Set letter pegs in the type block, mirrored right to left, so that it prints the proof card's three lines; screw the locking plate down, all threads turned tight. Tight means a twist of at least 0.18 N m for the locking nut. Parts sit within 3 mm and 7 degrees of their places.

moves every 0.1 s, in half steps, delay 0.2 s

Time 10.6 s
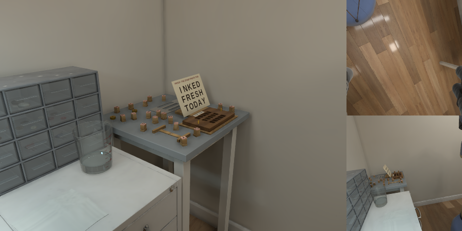C521 R524523176522592467536461415153t500408677i515590678m485590678e440441290

R458488574485502488500e484560661
R458488574485504488500e496562661
R456490575484504487500e509564666
R457490576484504487500
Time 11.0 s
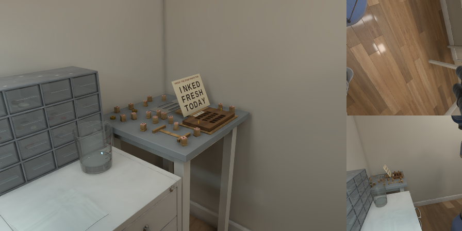C521 R514520192529585456531448420153t500408677i515590678m485590678e434456323

R457490576485504488500
R457490576487506487500
R457490576487508484500e556550657
R458490578486508486500e567546660
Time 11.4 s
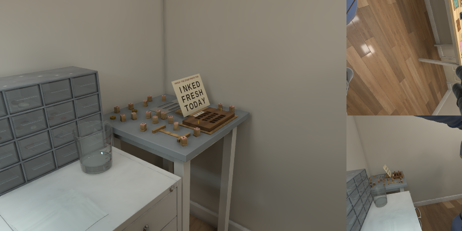C521 R504518209534576445523436427153t500408677i515590678m485590678e438468357

R459492580486508486500e575546654
R459492580487508484500e584538641
R457492581487510484500e593528637
R456494586488512482500
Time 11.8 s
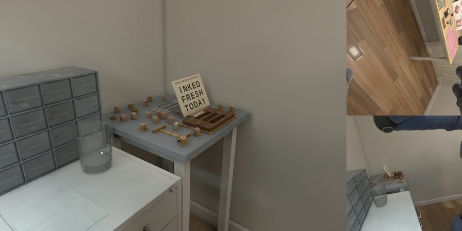C521 R494516228538565434510426434153t500408677i515590678m485590678e455479396

R459494590490512481500
R458494592490512481500
R458496597491516479500
R460500603492518477500
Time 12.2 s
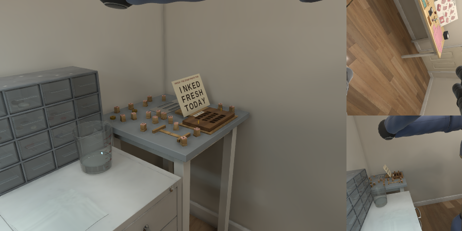C521 R484514247540553425495420440153t500408677i515590678m485590678e477483422

R459500609494518473500
R459502616497522471500
R462504624498524468500
R468508629502526467500
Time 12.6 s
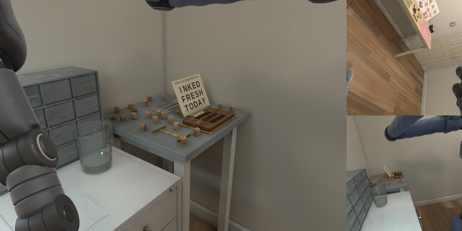C521 R475514267538543418475420446153t500408677i515590678m485590678e497483437

R476510634506526465500e632472552
R483510631510526467500
R488510628511526469500
R494512629513524472500
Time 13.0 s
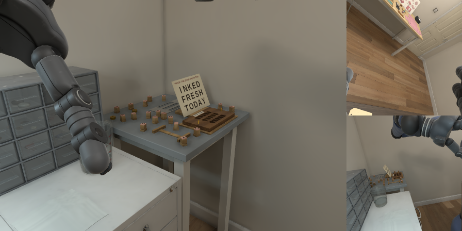C521 R468516295531536412447430453153t500408677i515590678m485590678e526477451

R498512631513522477500e605472522
R500510634517520482500e594472512
R500508639519520485500e586466508
R503504646518518488500
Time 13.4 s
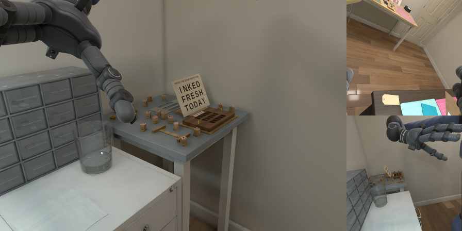C521 R465519324521537410426446460153t500408677i515590678m485590678e551470457

R505502650519514490500
R506504654523514492500
R506502659524514493500
R508498660523514492500
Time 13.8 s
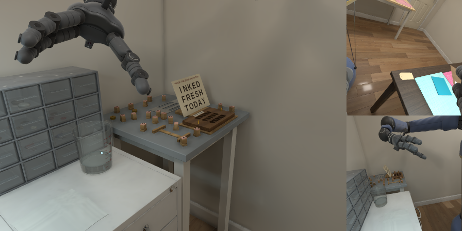C521 R465521356512546412416458466153t500408677i515590678m485590678e570461458

R509498659523514492500
R509498662525516491500
R509498666526518488500
R510496671523522485500
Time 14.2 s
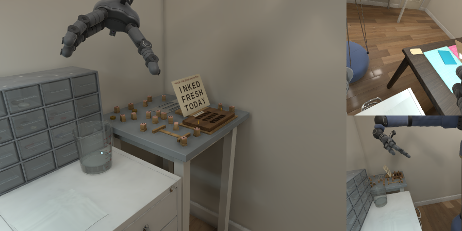C521 R467521391505559419410468471153t500408677i515590678m485590678e578443454

R509498674524526482500
R511496680524532479500
R511496680522536476500
R512496674520540475500
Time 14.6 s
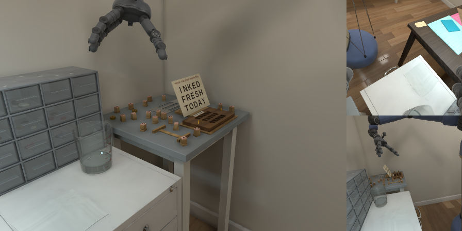C521 R468521428498571429403482484153t500408677i515590678m485590678e575424448

R511498663517542475500
R512498648515544476500
R507500627512542478500
R508500610508538480500
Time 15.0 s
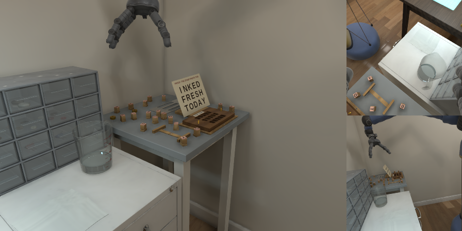C521 R471520466493579440401499511153t500408677i515590678m485590678e562415443

R508502607506540480500e400518490
R508500614505546478500e401524488
R511500625504552473500e408546498
R510500599503544479500e433554508
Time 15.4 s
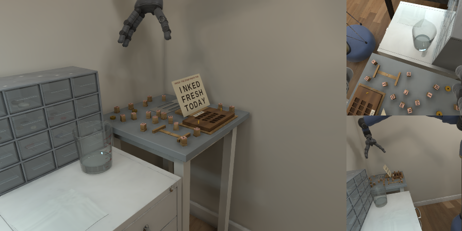C521 R472520493488584447410513541153t500408677i515590678m485590678e546416441

R508504548503522491500
hold
hold
hold
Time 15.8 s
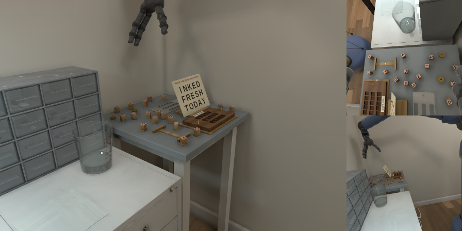C521 R473519513486586451427525564153t500408677i515590678m485590678e534421440

R501500497
R500502500t500504500i500496500m500496500
R494508506t500512500i500488500m500488500
R487514513503500501500t500512500i500489500m500489500
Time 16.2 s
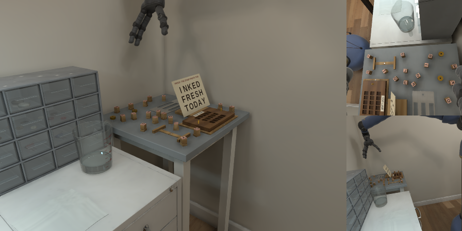C521 R473520513485586452427524564153t500408677i515590678m485590678e535421441

R483516514513500501500t500510499i500490499m500490499
R486514512526498502500t500507499i500489499m500490499
R492506506529496505500t500506500i500489500m500489500
R497500502529496505500t500506500i500488500m500488500
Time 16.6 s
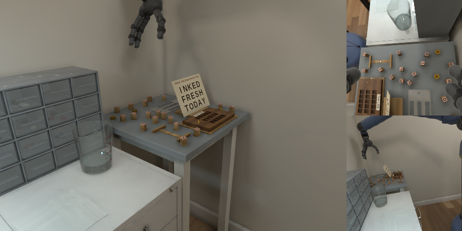C521 R470523516485588455427521565133t500422677i515577678m485577678e534424442

R497502502531496503500t500507500i500494500m500494500e557492510
R492506506533494502500t500507500i500495500m500495500
R489508505535494503500t500508500i500497500m500497500
R489510505537496502500t500501500i500495500m500495500
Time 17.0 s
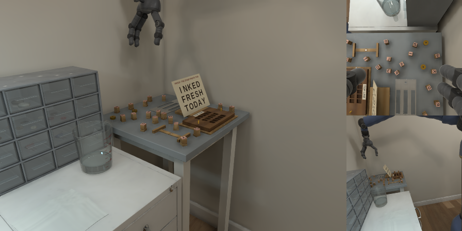C521 R468525518484595474425505566112t500430677i515564678m485564678e550420444

R488508508533496502500t500498500i500499500m500498500
R488508510518496502500t500501500i500499500m500499500
R488510510508498502500t500512500i500492500m500492500
Rt500503500i500501500m500501500
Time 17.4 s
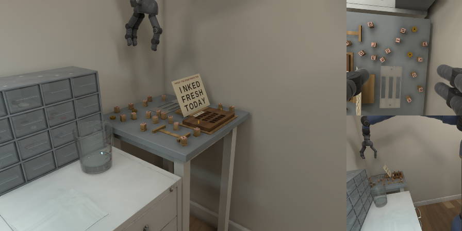C521 R465528520483599499422487562104t500433677i515560678m485560678e562417444

Rt500501500i500502500m500502500
Rt500497500
hold
hold
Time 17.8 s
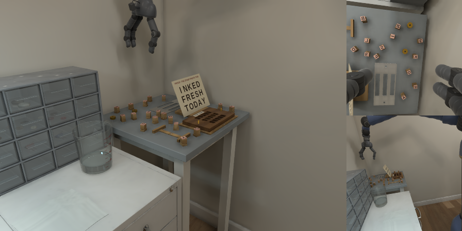C521 R464529522483598501422486561098t500439677i515559678m485559678e561418444

hold
R499498496
R499496496
hold
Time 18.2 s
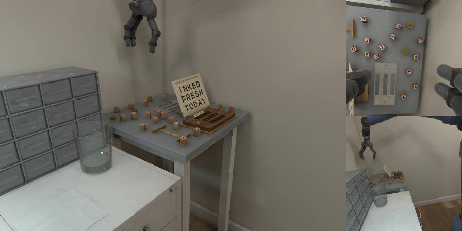C521 R464529522482598501422485561100t500438677i515560678m485560678e561418444

R502494496
R502496496
Rt500503500i500498500m500498500
R509500485500498500500t500512500i500490500m500490500
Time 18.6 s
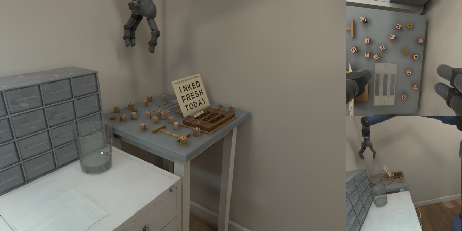C521 R464529522483598501422485561100t500438677i515560678m485560678e561418444

R519502463500496500500t500513500i500488500m500488500
R534516439501486497500i500488500m500488500
R545534420501472494500t500506500i500488500m500488500
R549554410501458494500t500511500i500488500m500488500e527486494
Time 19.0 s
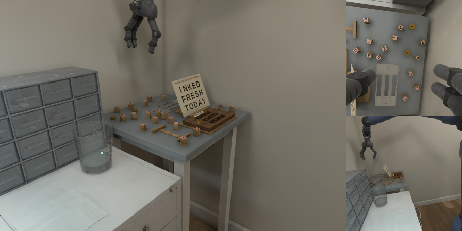C521 R466530517483598501421485559079t500449677i515550678m485550678e568416444

R550562409500450493500t500511500i500488500m500488500e517486493
R548564413499446491500t500512500i500488500m500488500e504490495
R545564413499442491500t500512500i500488500m500488500
R545562415497440492500t500513500i500488500m500488500
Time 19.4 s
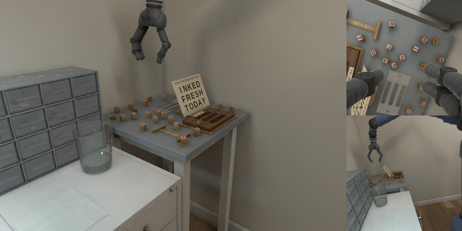C521 R475540500487599499407488535057t500459677i515538678m485538678e574412442

R544560418496438493500t500513500i500489500m500488500
R544562418496438493500t500505498i500496499m500496499
R546564417494438494500t500502500i500499500m500499500
R546564417492440496500t500505498i500497499m500497499
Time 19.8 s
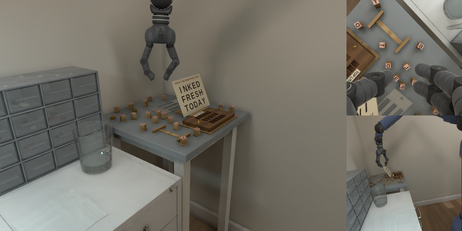C521 R485554483494600494401493492027t500474677i515524678m485524678e575409440

R544564418492440496500t500515495i500489497m500489497
R545566415493442497500t500500501i500500501m500500501
R545568415492448498500t500501500i500499500m500499500
R544566421492456498500t500494503i500503502m500503502
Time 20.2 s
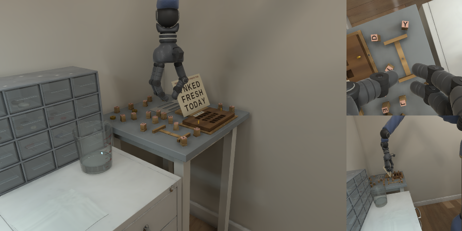C521 R496571463503599488417496444009t500485673i515516676m485516676e569407439

R539560429493464500500
R530548444494476499500
R523540458497488499500
R513524477
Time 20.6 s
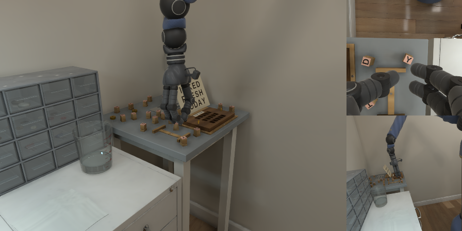C521 R504584448507599485436493423017t500480676i515519678m485519678e565410441

R506508491500498500500
hold
hold
hold
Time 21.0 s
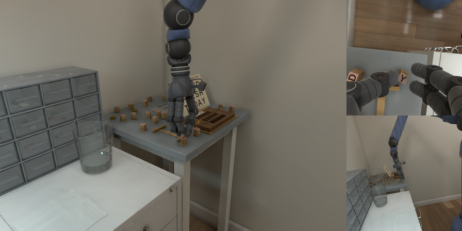C521 R507590443508598485441492420018t500480677i515519678m485519678e563413442

hold
R500496500
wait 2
R502514499t500499500i500501500m500501500
R502532499t500498500m500502500
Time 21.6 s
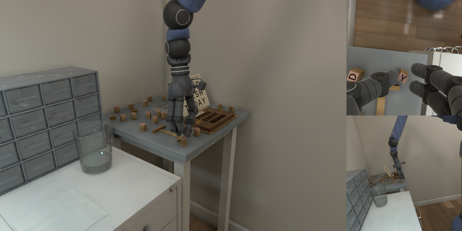C521 R507590443508598485441492420018t500480677i515519678m485519678e563413442

R500534500
R500526500
hold
R502500496
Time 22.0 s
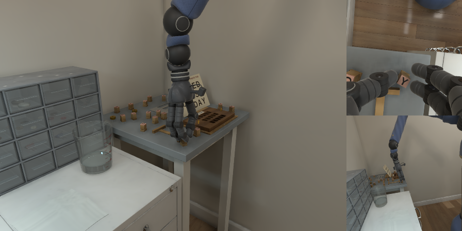C521 R507595443508598484441492420020t500478677i515520678m485521678e561417444

hold
hold
Rt500504500i500495500m500495500
Rt500505500i500494500m500494500
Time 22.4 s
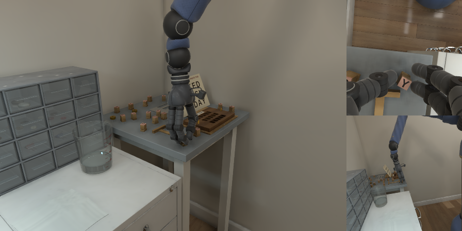C521 R507597443508598485441492420021t500478677i515520678m485521678e560418444

R502498499t500505500i500494500m500494500
Rt500501499i500498499m500498499
Rt500509496i500494497m500492497
Rt500516493i500488495m500487494
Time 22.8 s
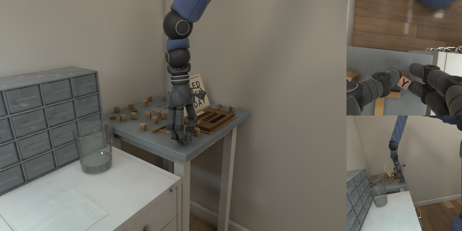C521 R507597443508598485441492420012t500482677i515515679m485517679e560418444

Rt500520491i500486494m500483493
R501492497m500481492
R500482500500498500500t500515494m500479492
R508470512499490503500t500512495i500498500m500480492
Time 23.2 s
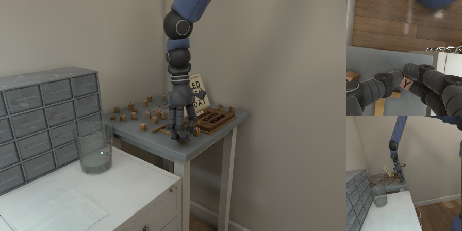C521 R507597443508598485441492420002t500487675i515504674m485518679e560418444

R514462522499478503500t500511496i500500501m500481493
R522466529499454506500t500510496i500501501m500483494
R521474532498430508500t500508497i500502501m500485495
R521482532498418508500t500506498i500503501m500486495
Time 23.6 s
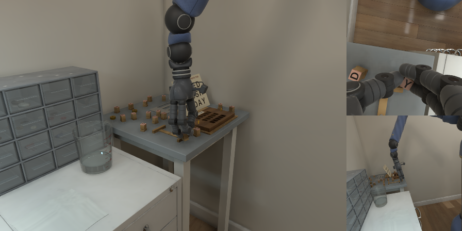C521 R508592445508599485448491415000t500487675i515502673m485518679e562413442

R519486528499416506500t500505498i500503501m500487495
R517490525499418506500t500504498i500504501m500488495
R515490523499418506500t500503499m500489496
R515490523499416506500i500502501m500488495
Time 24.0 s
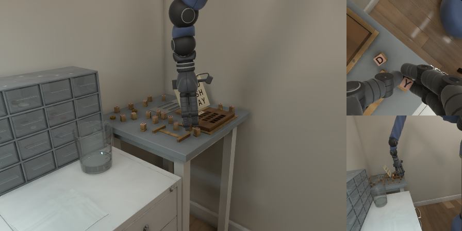C521 R512588452510599489502489401003t500486675i515504674m485518679e557406437

R515490523498416504500t500507497i500499500m500486495
R514490522497416502500t500508497
R514492522498418501500t500509496i500498499
R516494521497418499500i500499500
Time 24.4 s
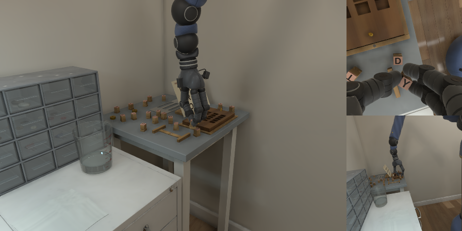C521 R516587458511599495559489420005t500485676i515507675m485517678e550401433

R516494521497416499500
R514492522496416498500
R517492522496416498500t500507497
R517492522495418496500
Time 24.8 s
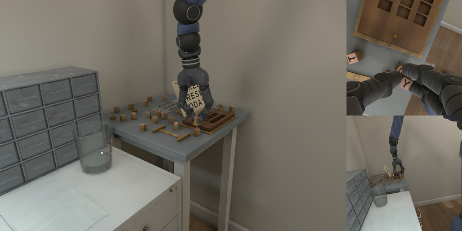C521 R518586463513599500595488470004t500485676i515505675m485517678e542398429

R517492522497418495500e463506491
R515494523496416493500
R517494525494416492500
R518494527494416492500
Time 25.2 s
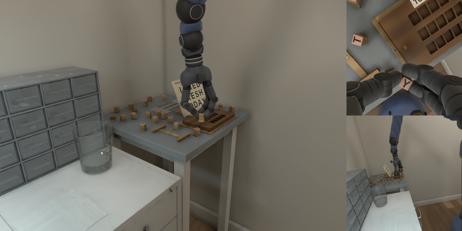C521 R522585469514599506591485538004t500485676i515505675m485517678e532396424

R519494528494418492500
R523494531495420489500
R525496534495424489500
R523500535494440492500
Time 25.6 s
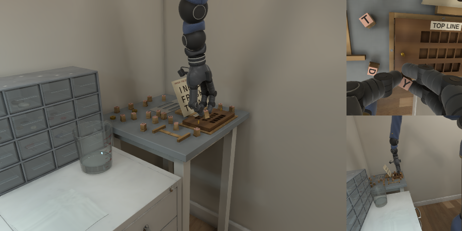C521 R525584474515598510558483580004t500485676i515505675m485517678e525396421

R521506532497460495500
R515506519499480498500
hold
hold
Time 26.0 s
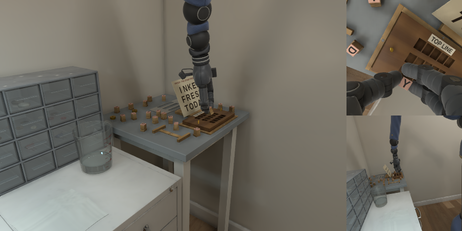C521 R529585482515598514516483597004t500485676i515505675m485517678e519399421

hold
hold
R507512496503500501500
R510526493504500502500t500506498i500501500
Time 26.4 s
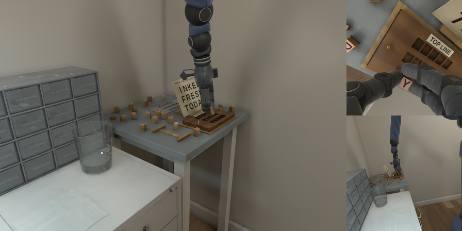C521 R530585483515598515513483598004t500485676i515505675m485517678e518400421

R510530493
R507522496
R506514494
R502508496
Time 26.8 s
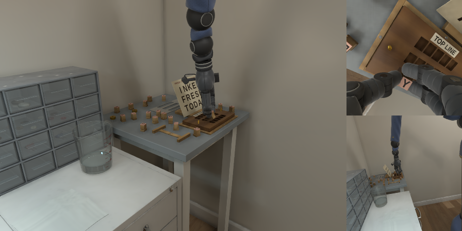C521 R531590482514598516513482597004t500485676i515506675m485517678e518403423

R500502500
R498500501
R497498499
hold
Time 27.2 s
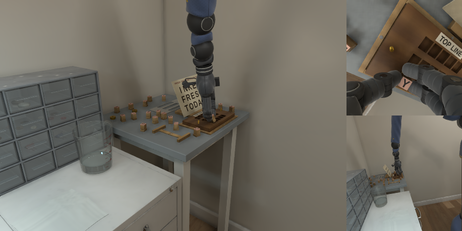C521 R532593482514598516513482597005t500485676i515506675m485517678e518405425

R503498498503500508500
R508498497504498517500
R512498497504498521500
R512500497504500521500
